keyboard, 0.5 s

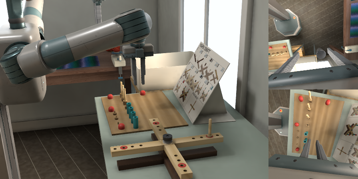R 1 512 1492, 0 100 -1, 98 0 19, 23. L -220 328 2030, 0 100 0, -19 0 98, 128. Base. Camera 673, -1 34 94, 100 4 0

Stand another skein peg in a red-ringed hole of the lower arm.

R> a54 f18 w83
